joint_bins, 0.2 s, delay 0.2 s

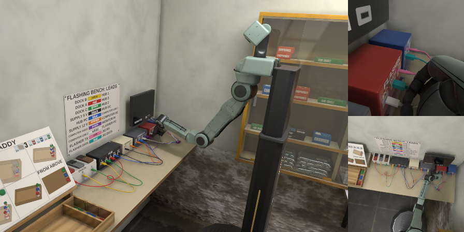R joints 4 25 77 -35 -72 95, 760 -158 29, 50 3 -87, 5 -100 0, 0, tips 22 47 128, 26 64 130, 8 54 76, -14 52 68. Torso joints 604. Base. Camera -286 1391 817, 47 -83 -31, -85 -51 7

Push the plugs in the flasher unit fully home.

128 131 123 128 129 129 0 128 128 128 128 128 128 128 128 128 128 128 128 128 128 128 128
